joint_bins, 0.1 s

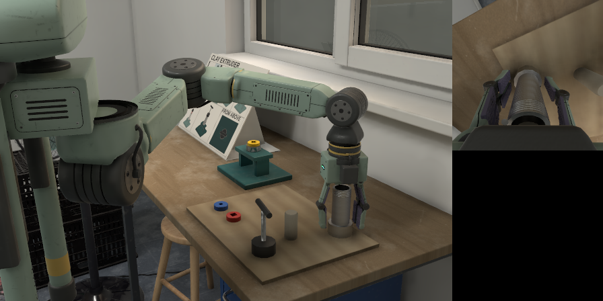R joints -67 102 91 107 79 85 -125, 695 104 42, 0 0 -100, -100 10 0, 64. Torso joints 618. Base. Camera 297 -806 540, 16 93 -33, 98 -18 -3

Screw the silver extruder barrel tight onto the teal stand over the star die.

129 128 128 128 128 128 128 137 128 128 128 128
